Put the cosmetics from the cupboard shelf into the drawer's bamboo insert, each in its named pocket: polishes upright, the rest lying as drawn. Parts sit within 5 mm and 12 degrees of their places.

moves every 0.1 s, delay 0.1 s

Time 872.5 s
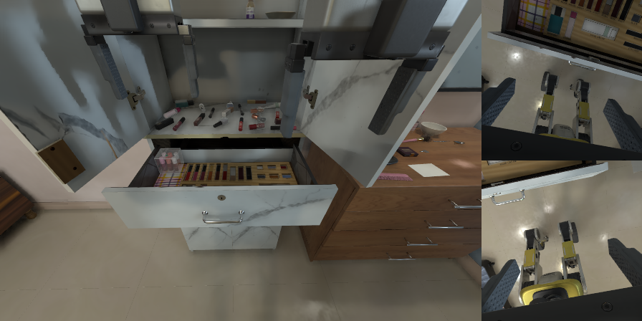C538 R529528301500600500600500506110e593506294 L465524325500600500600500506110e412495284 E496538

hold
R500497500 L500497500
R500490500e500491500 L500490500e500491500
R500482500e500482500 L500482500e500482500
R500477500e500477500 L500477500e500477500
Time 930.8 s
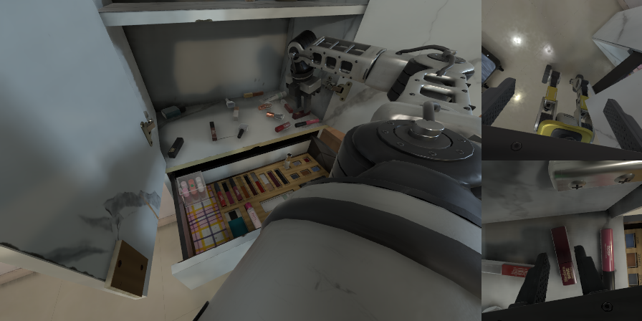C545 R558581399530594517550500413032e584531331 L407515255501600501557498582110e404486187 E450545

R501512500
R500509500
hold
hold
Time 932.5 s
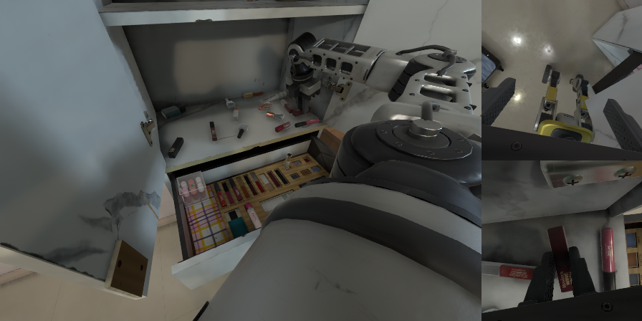C545 R558581399530594517550500413019e584531331 L407515255501600501557498582110e404486187 E450545

R488491467497482502500e519502482
R483497453496474502500e525503474
R481501445496469502500e526503468
R480504442496466503500e525501465
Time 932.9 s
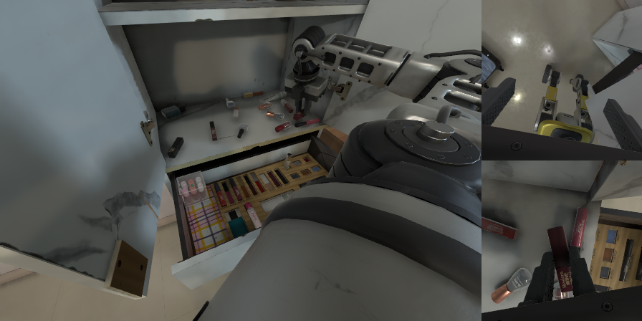C545 R552577383522595522574498433019e591532323 L407515255501600501557498582110e404486187 E450545

R481512442497464504500e524502461
R481520445498463504500e522503460
R480531454500463504500e517502464
R479541463502463503500e512500472
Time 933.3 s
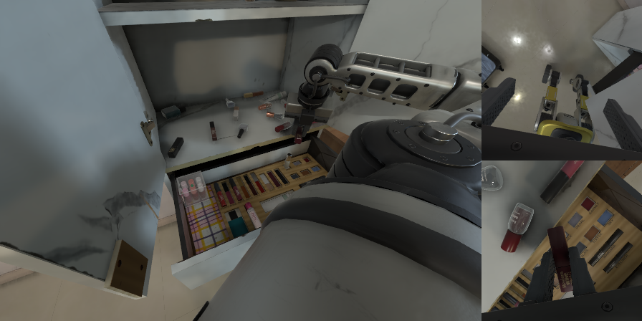C545 R544583359504596526598501480019e601532307 L407515255501600501557498582110e404486187 E450545

R478550475503466502500e505499487 Le499499500
R476554485504470502500e498499505 Le499499499
R478553494505477500500e492501520 Le500499499
R482548499505484499500e488503529 Le500500500
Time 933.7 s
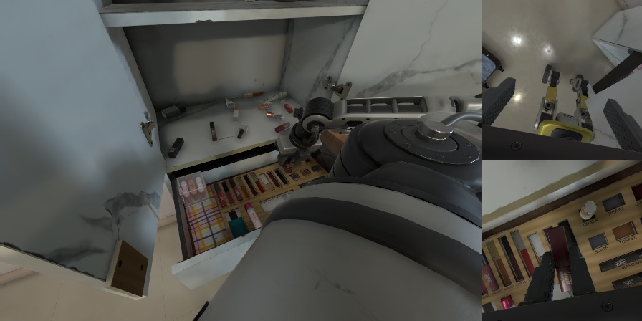C545 R535605350489595529596503527019e603532301 L407516255501600501557498582110e404486187 E450545

R488536502503491498500e487503527
R493523503501496498500e488504521
R496511502500498499500
hold
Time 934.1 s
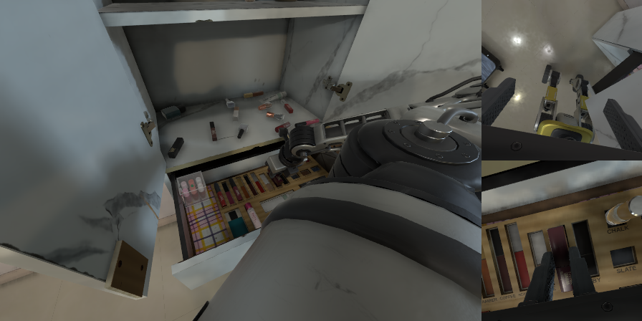C545 R530619351487594532592500539019e598534312 L407515255501600501557498582110e404486187 E450545

hold
hold
R500504501
R500507501
R500507501
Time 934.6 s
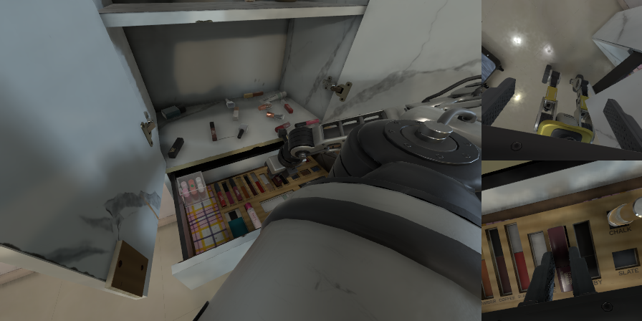C545 R530620351487594531592500539019e598534314 L407516255501600501557498582110e404486187 E450545

R501506500500500500515
R500503500500500500511
R500501500
hold
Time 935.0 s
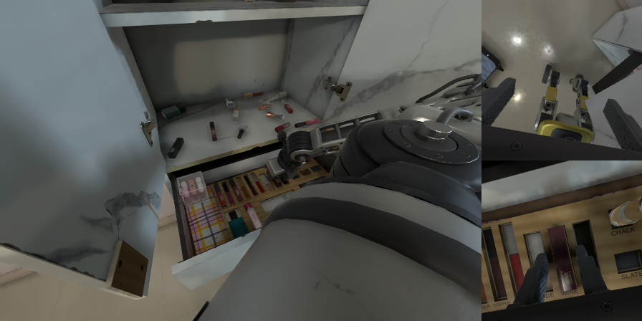C545 R530622351487594531592500539034e597534315 L407516255501600501557498582110e404486187 E450545

hold
hold
hold
hold
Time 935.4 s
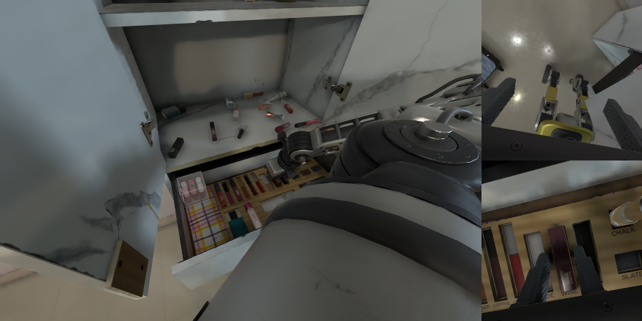C545 R530622351487594531592500539030e597534315 L407516255501600501557498582110e404486187 E450545

hold
R500494500
R499486500
R497474499499501499500
R493463497498502499500e504501492
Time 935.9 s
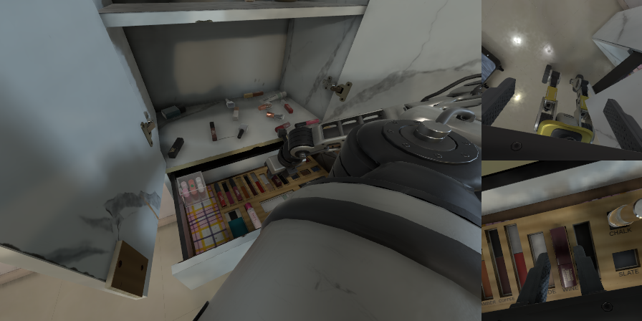C545 R530618351487594531592500539030e598534314 L407516255501600501557498582110e404486187 E450545

R484453496495503499500e500503501
R476446497494504499500e492506514
R467446501495504500500
R460451507497504500500
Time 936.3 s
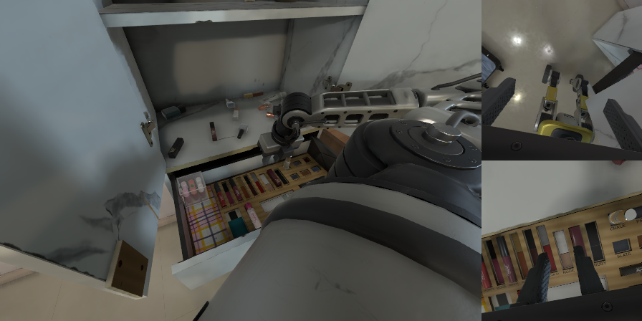C545 R522597350490596526594501534030e597535314 L407516255501600501557498582110e404486187 E450545

R453460514499504499500
R449469520499504498500
R447480525496504498500
R446489528494504498500
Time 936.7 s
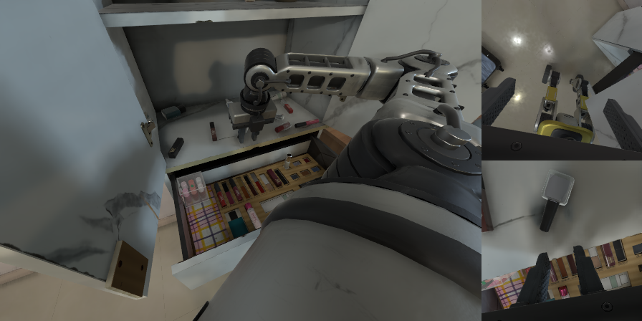C545 R502581356493597523596500529030e581533333 L407516255501600501557498582110e404486187 E450545

R448498528495505499500
R453505526497504500500e449493520
R465507519499503500500
R478505513
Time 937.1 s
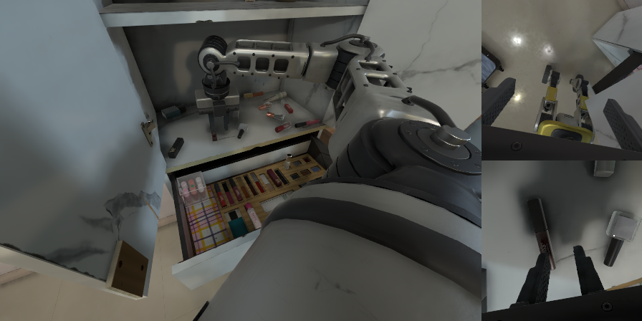C545 R481581367496599516597500523030e556529347 L407516255501600501557498582110e404486187 E450545

R490503507
hold
hold
hold
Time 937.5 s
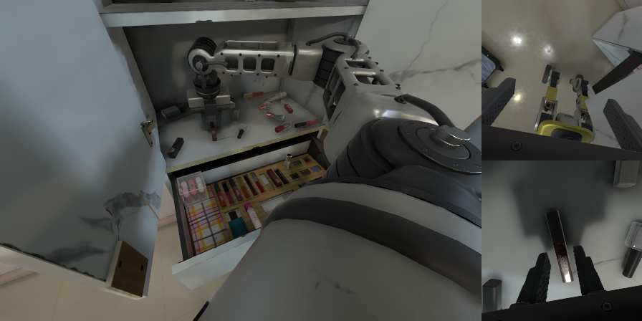C545 R476582370496598517598500522030e550529348 L407516255501600501557498582110e404486187 E450545

R500505500
R499509500
R499510500
R500507500
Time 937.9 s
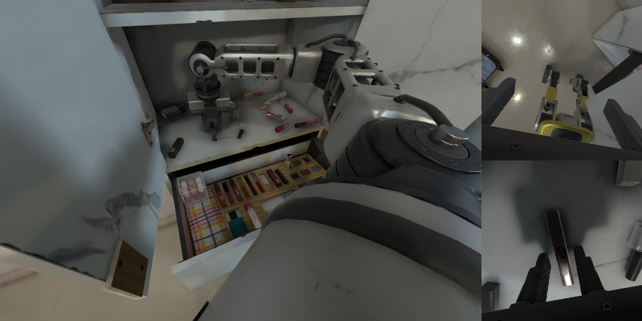C545 R476584370496598517598500522030e550529348 L407516255501600501557498582110e404486187 E450545

R500504500
hold
hold
R500500500500500500481
hold
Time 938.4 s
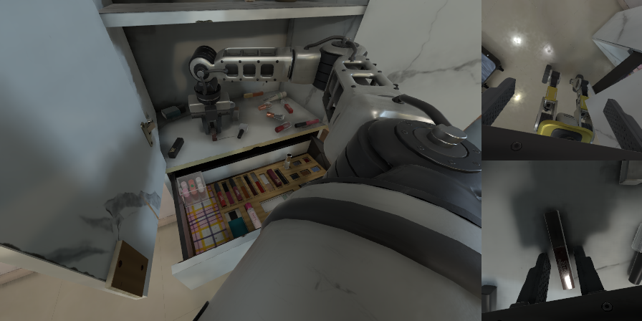C545 R476586370496598517598500522030e550530349 L407516255501600501557498582110e404486187 E450545

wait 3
R500500500500500500495
hold
hold
R500493500
R501486499
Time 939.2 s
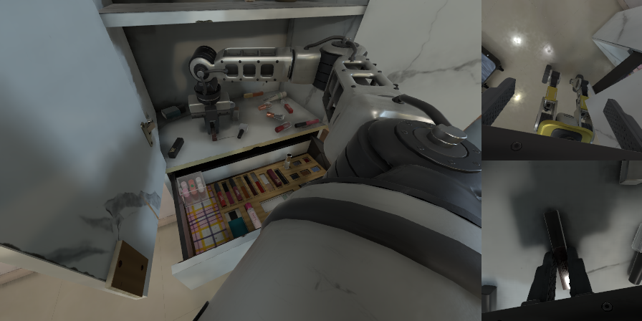C545 R476586370496598517598500522015e550530349 L407516255501600501557498582110e404486187 E450545

R505483493
R511485485500498499500
R522491472500496498500
R532497459499495498500
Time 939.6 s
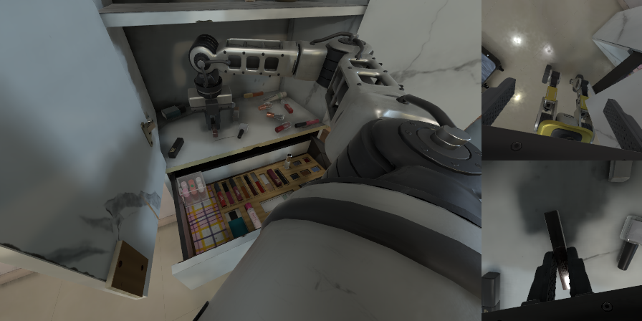C545 R479580367496598517597500523015e552528348 L407516255501600501557498582110e404486187 E450545

R537499451498495498500
R539500449496495498500
R537506452495495499500
R535515459494496500500
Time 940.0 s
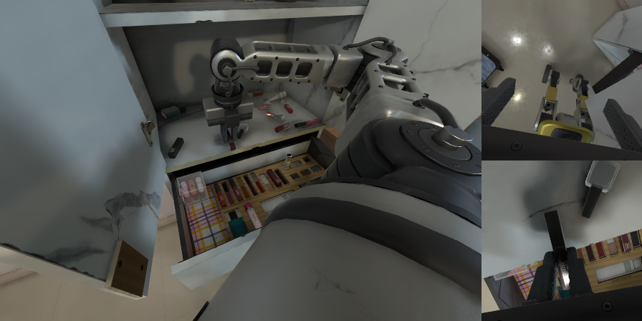C545 R493579347497599515595498531015e567530342 L407516255501600501557498582110e403486187 E450545

R528526474494497500500
R520537489496497501500
R512549503500498502500
R508557511503499503500
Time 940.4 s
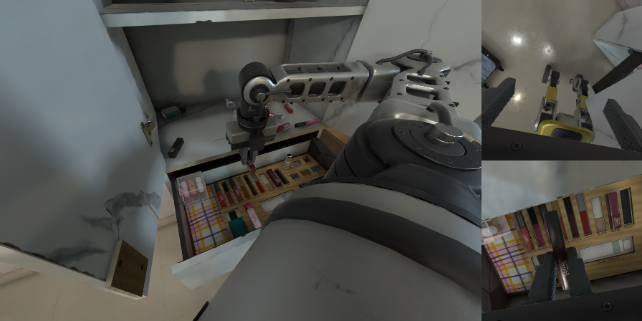C545 R505589336496600508593501536015e580533334 L407516255501600501557498582110e403486187 E450545

R506558513505498502500
R505553512505498501500
R503539508504499500500
R502525505503499500500
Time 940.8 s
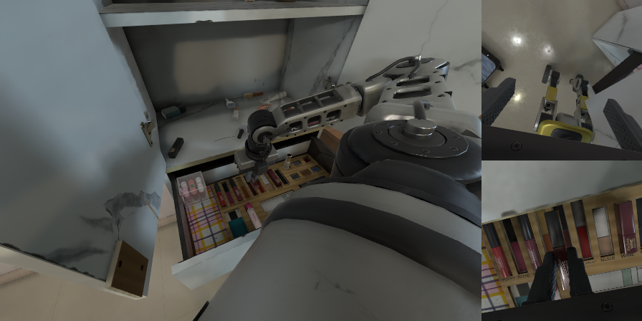C545 R508613340493599513592501538015e580534334 L407516255501600501557498582110e404486187 E450545

R501512503
hold
hold
hold
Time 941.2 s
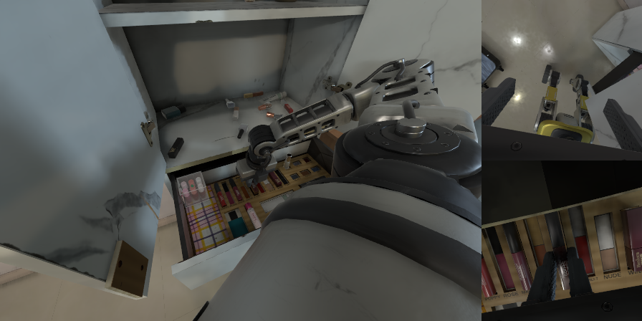C545 R509620342493599516592500539015e578535335 L407516255501600501557498582110e404486187 E450545

R499503500
R499507501
R500507501
R500505500501500500514
R500503500501500500512
